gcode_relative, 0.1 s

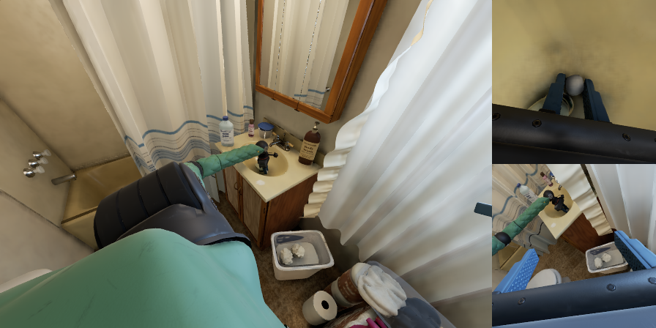R 613 -53 1211, 22 82 -53, 83 -44 -33, 110. L 690 714 662, 14 -18 -97, -79 -62 0, 26. Camera 100 72 1495, 41 63 -66, 84 -54 0

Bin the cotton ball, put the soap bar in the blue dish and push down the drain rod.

T2 G91 G1 X0.2 Y-0.1 Z0.7 A0.0 B0.0 C0.0 S18.9
